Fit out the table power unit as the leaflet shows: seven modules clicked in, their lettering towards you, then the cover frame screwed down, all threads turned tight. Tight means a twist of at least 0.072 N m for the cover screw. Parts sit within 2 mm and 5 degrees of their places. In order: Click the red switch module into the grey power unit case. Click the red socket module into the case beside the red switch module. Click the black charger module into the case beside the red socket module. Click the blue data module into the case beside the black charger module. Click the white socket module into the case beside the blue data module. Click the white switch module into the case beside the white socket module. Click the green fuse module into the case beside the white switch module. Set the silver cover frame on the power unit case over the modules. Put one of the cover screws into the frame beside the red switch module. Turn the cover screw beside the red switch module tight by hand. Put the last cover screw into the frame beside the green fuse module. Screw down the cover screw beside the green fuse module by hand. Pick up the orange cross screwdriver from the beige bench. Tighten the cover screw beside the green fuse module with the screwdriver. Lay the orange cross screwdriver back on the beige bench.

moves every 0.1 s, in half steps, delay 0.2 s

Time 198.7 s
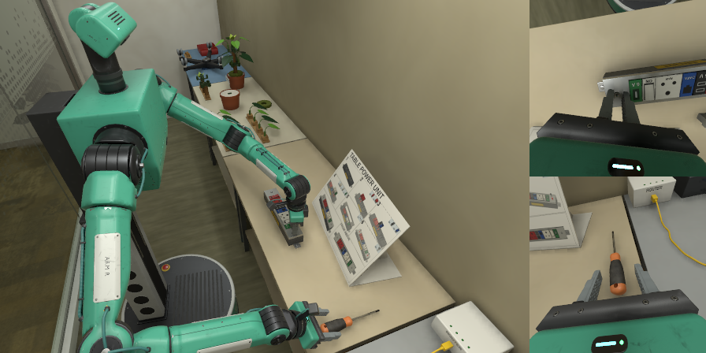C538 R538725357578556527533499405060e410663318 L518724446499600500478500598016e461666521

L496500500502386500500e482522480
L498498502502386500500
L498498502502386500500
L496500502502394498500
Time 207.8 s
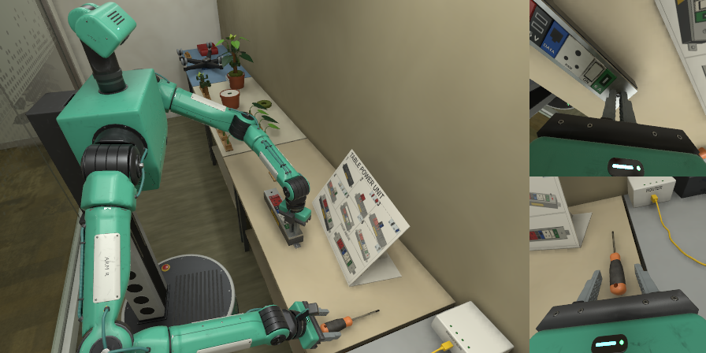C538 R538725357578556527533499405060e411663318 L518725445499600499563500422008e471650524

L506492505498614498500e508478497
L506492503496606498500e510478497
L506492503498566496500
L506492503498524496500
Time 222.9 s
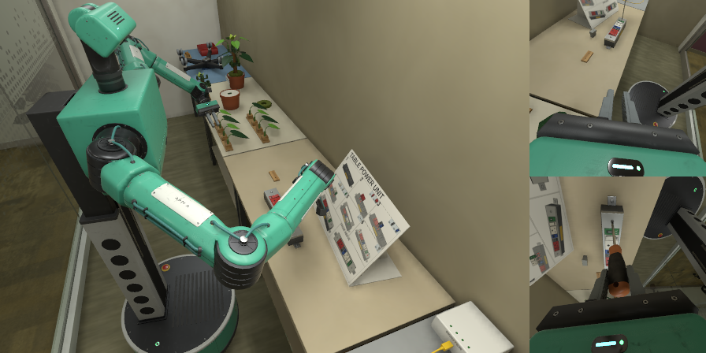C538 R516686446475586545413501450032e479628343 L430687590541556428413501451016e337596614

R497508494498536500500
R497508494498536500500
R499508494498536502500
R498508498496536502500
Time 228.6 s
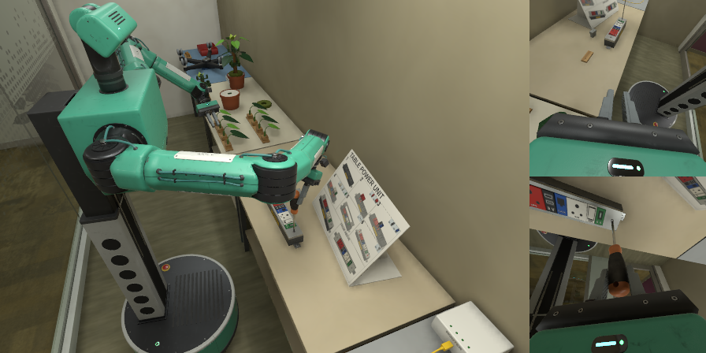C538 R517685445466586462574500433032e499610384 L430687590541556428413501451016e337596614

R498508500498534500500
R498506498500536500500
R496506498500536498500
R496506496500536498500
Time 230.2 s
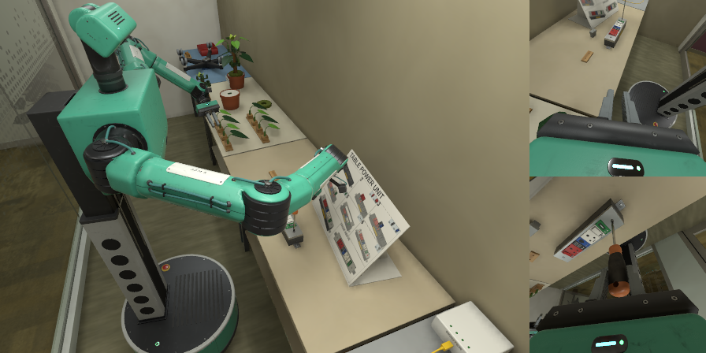C538 R516685446449585511481501402032e493615364 L430687590541556428413501451016e337596614

R498506496498536498500
R501506494498536500500
R501508494498536500500
R498508498496536498500
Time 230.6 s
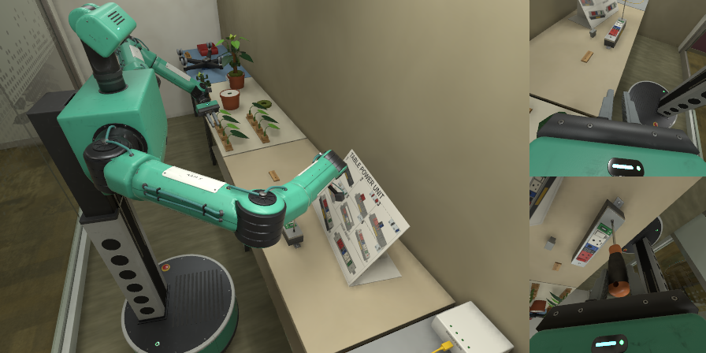C538 R516686446454585524456501410032e490616357 L430687590541556428413501451016e337596614

R498508496496536498500
R500506496496536500500
R500506496496536500500
R496508496496536498500
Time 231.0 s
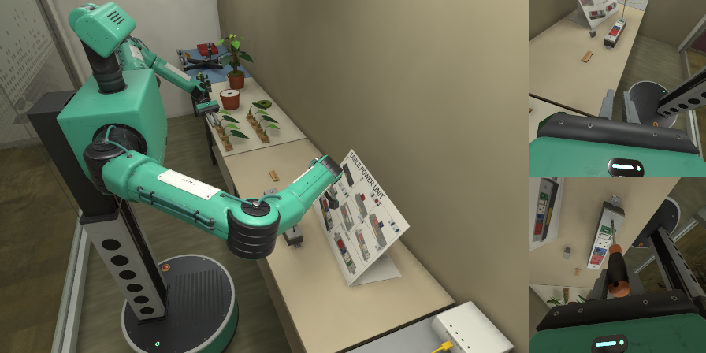C538 R517686446461585536433501426032e486616351 L430687590541556428413501451016e337596614

R496508496496536498500
R500508496496536500500
R498508496496536500500
R499508492498534500500
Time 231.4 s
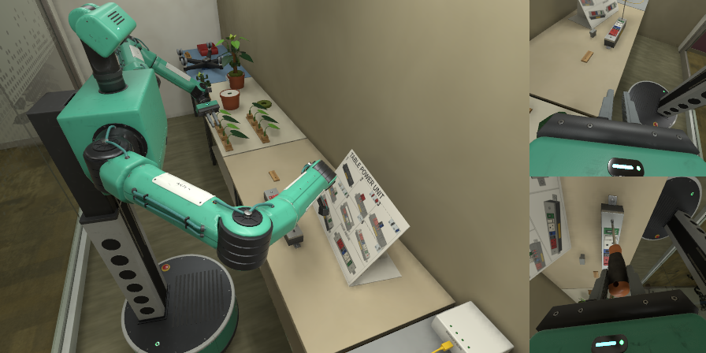C538 R516686446473585545415501447032e482615345 L430687590541556428413501451016e337596614

R499508492498534500500
R503508494496536502500
R500508498494536501500
R499510494496536500500
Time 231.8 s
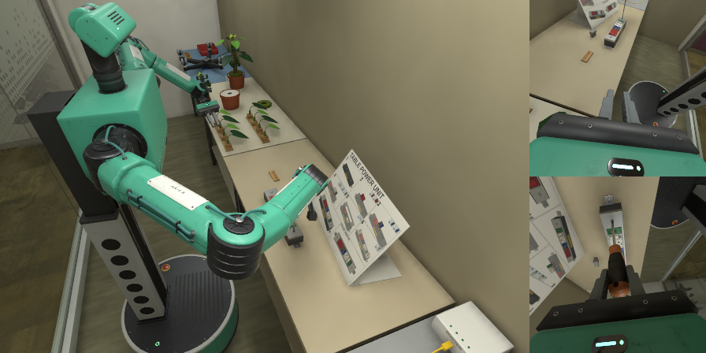C538 R517686446485584551404501471032e479614340 L430687590541556428413501451016e337596614

R499508494496536500500
R497508494496532500500
R497508494496518500500
R501508494496506502500
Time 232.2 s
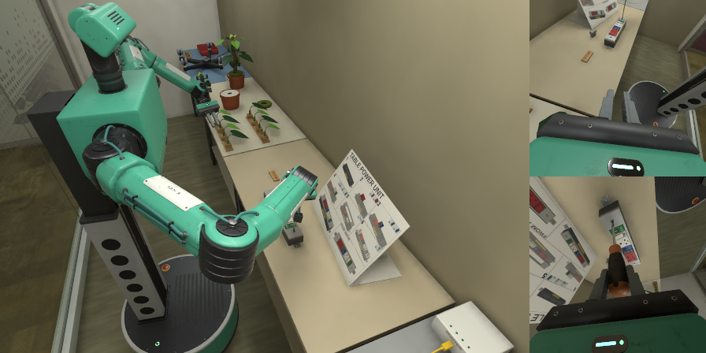C538 R517686446499585553400500498032e477611337 L430687590541556428413501451016e337596614

hold
hold
R498486496496492500500
R496474496494482499500
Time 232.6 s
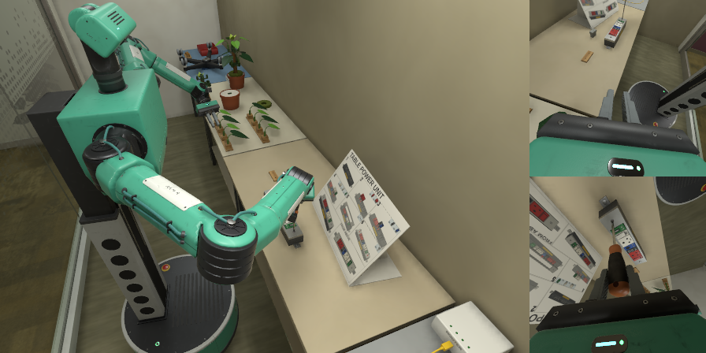C538 R517686446501585553400499503032e477611337 L430687590541556428413501451016e337596614

R492478495494458497500
R494490497496434500500
R494496497498420500500
R494498499498416500500
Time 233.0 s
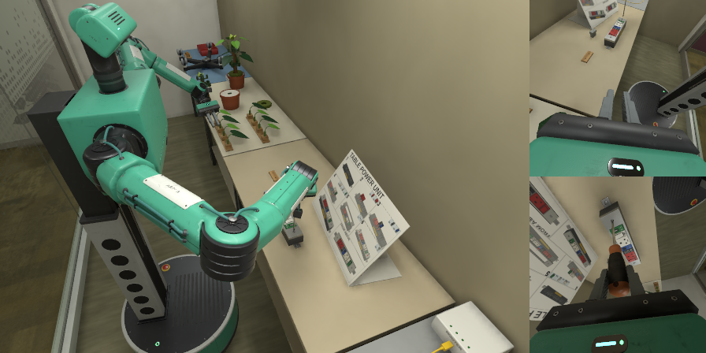C538 R516682445490586549402500480032e479611340 L430687590541556428413501451016e337596614

R494500499498414500500
R496498498500414500500
R498498498500414502500
R498498496500414502500e538498580
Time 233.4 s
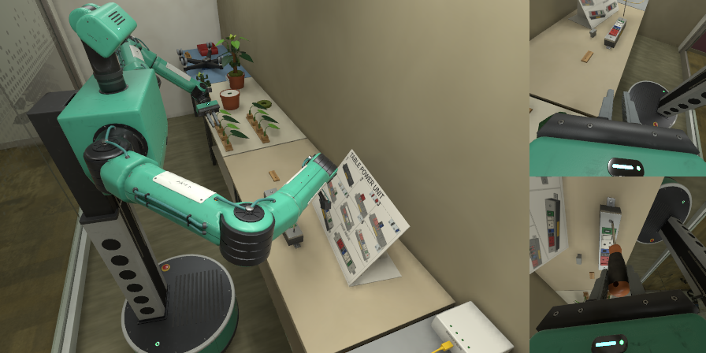C538 R516682445462587532434499425032e488614353 L430687590541556428413501451016e337596614

R496500496500412500500
R498500496500412500500
R496498498498414500500
R498498500498416500500
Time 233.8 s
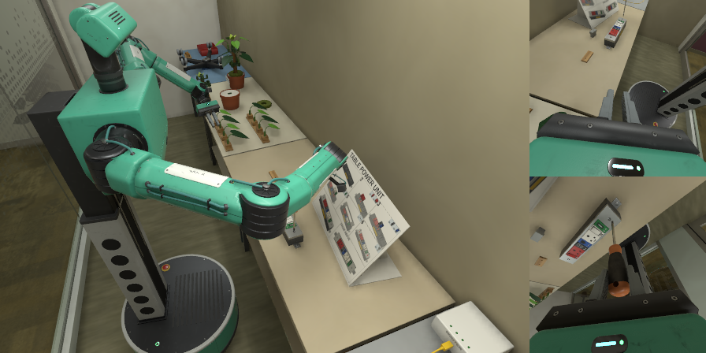C538 R516682445449586502494498400032e495614370 L430687590541556428413501451016e337596614

R498498496500418500500
R498498496500424500500e511484547
R498500498500440500500e508472539
R498498498500458500500e505466531
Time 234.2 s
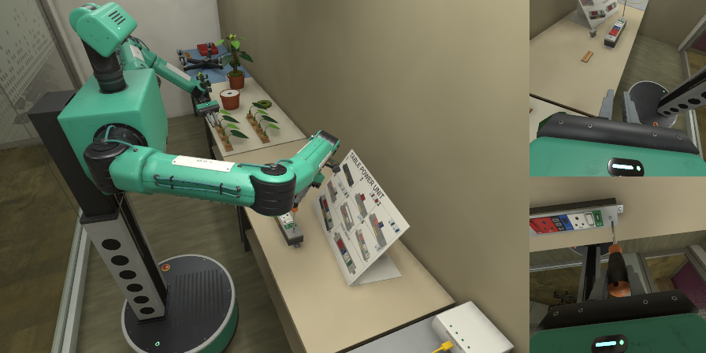C538 R516682445457585470554498416032e498611382 L430687590541556428413501451016e337596614

R498498498500478500500
hold
hold
hold
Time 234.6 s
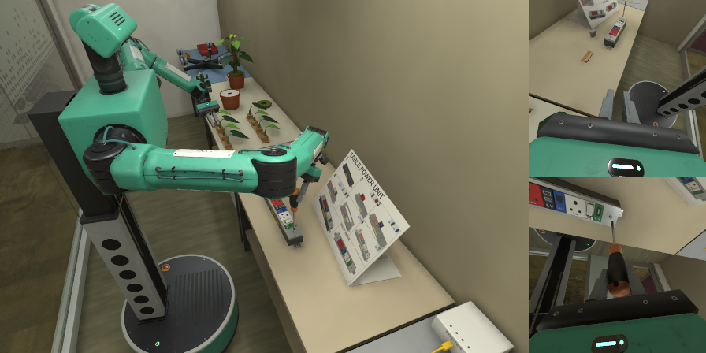C538 R516682445467585459575498434032e499606385 L430687590541556428413501451016e337596614

hold
R500502498504500500500
R506506499506500503500
R504508498
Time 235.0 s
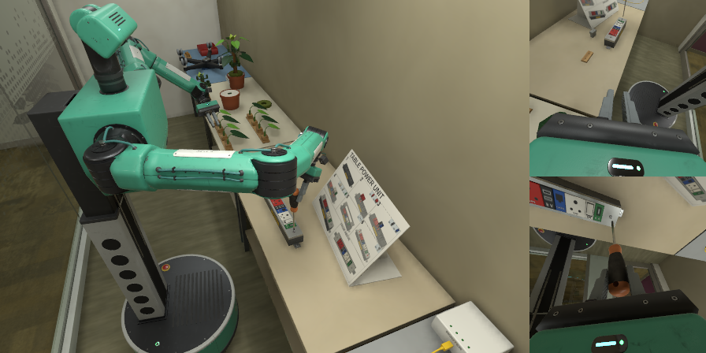C538 R516682445466585460575498434032e499607385 L430687590541556428413501451016e337596614

R500506500
R498506500
R498506498
R498508498
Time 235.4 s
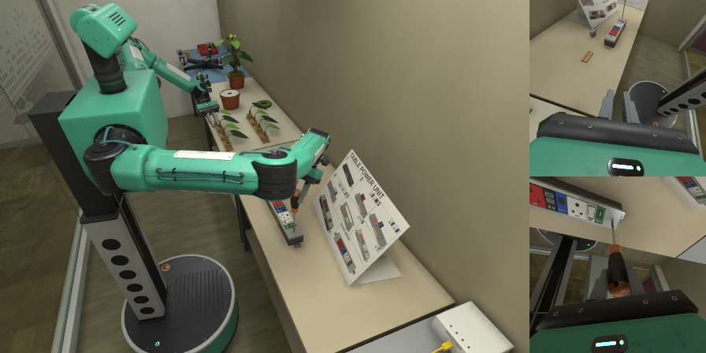C538 R517684445465586462575500434032e499608385 L430687590541556428413501451016e337596614

R498510498
R498512498
R498498496
R498498496
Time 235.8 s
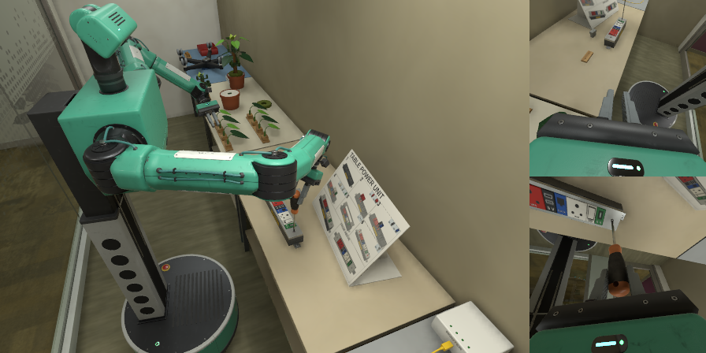C538 R517685445465585461575500434032e499609386 L430687590541556428413501451016e337596614

hold
hold
hold
hold
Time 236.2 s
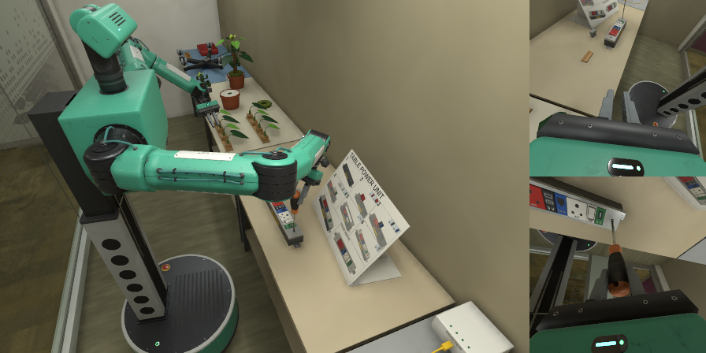C538 R517685445465585462575501434032e499609385 L430687590541556428413501451016e337596614

R496500498500506498500
R496502496502520498500
R500506496502530500500
R500506496502536500500
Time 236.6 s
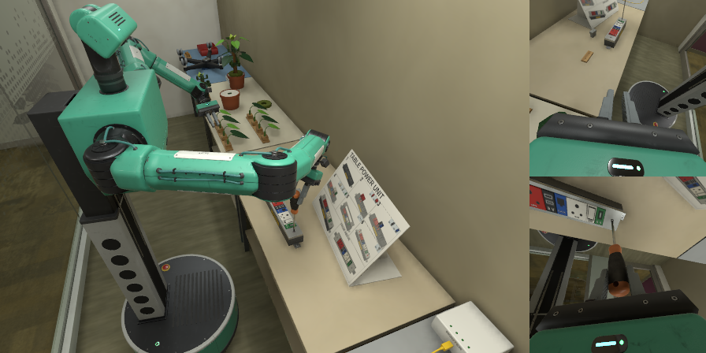C538 R516685445464586463572500431032e499609384 L430687590541556428413501451016e337596614

R496506498500536498500
R496506498500536498500
R500506498500536500500
R500506498500536500500
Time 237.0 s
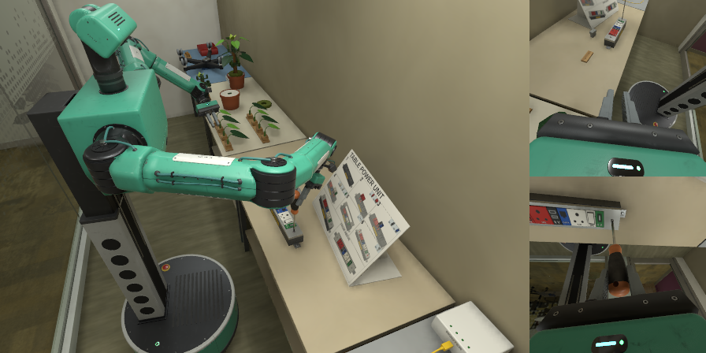C538 R516685445456586474552501414032e498611380 L430687590541556428413501451016e337596614

R498506498500536498500
R498506496500536498500
R498506496500536498500
R498506496500536498500
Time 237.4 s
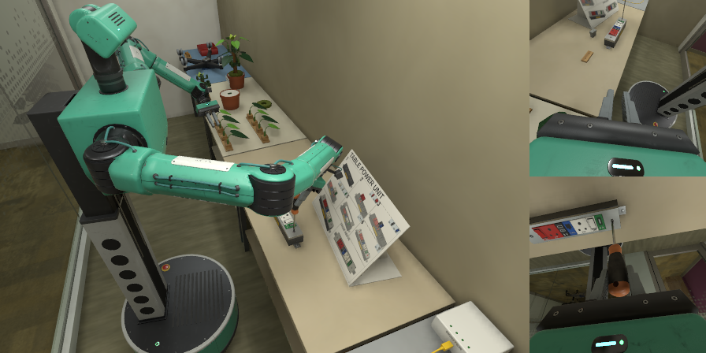C538 R516685445450585487527501404032e497613375 L430687590541556428413501451016e337596614

R498506496500536498500
R498506498498536498500
R498508498498536498500
R498508498498536498500
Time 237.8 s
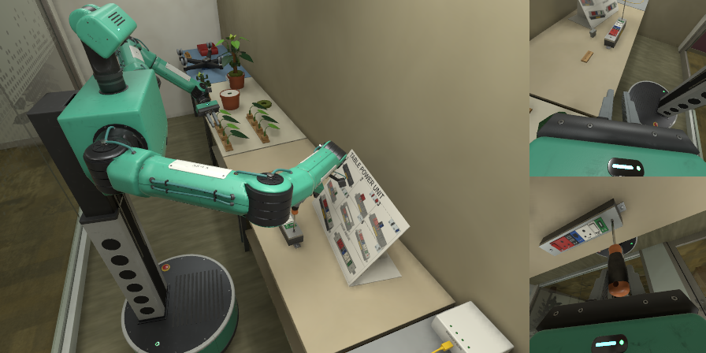C538 R516685445448585501500502400032e495613369 L430687590541556428413501451016e337596614

R499506494500538498500
R499506494500536498500
R502504496498536500500
R502506498496536500500
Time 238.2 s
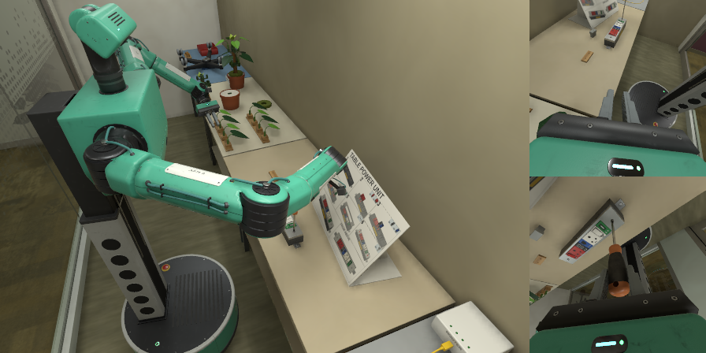C538 R516686445450585516473502404032e492614361 L430687590541556428413501451016e337596614

R498506498496536498500
R499508494498536498500
R499508494498536498500
R499506494498536498500
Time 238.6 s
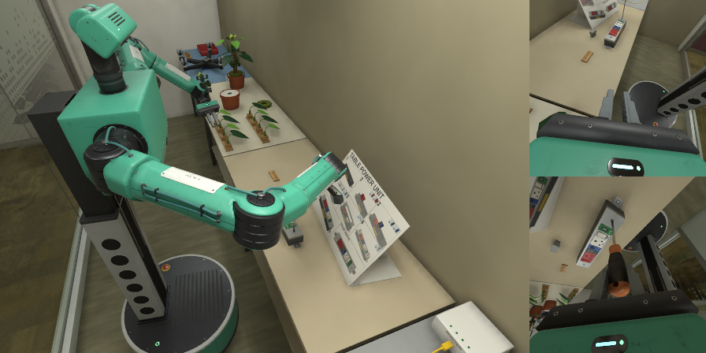C538 R516686446456585528448502414032e489615355 L430687590541556428413501451016e337596614

R498508498496536498500
R500508496496536500500
R500508496496536500500
R501508494498536500500
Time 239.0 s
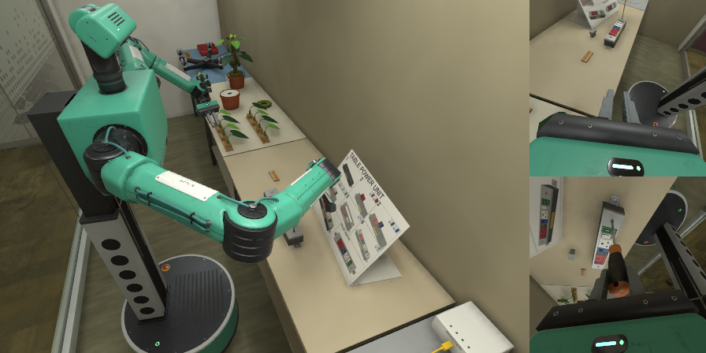C538 R516686446465585540427502431032e485614348 L430687590541556428413501451016e337596614

R500508496496536500500
R500508496496536500500
R500508496496536500500
R500508496496536500500
